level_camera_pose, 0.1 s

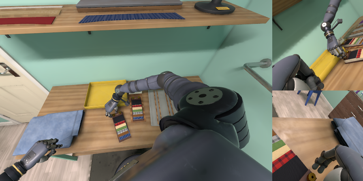R -174 736 350, 1 100 0, -76 1 -64, 28, tips 15 25 125, 24 68 125, 6 69 125, -10 40 66, -22 39 59. L -400 605 104, 22 87 44, -40 49 -77, 0, tips 21 -44 80, 18 -48 125, 6 -44 75, -10 -40 66, -22 -38 60. Base. Head -42 52. Camera 796, 0 79 62, 100 0 0
R456684337501600500424501436028t500500500i500500500m500500500r500500500l500500500 L400651276522587544460549423000t500500500i500500500m500500500r500500500l500500500 B500500500 E500500

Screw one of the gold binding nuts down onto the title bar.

R456684337501600500456500410029i500501500l501500500 Lr500501501
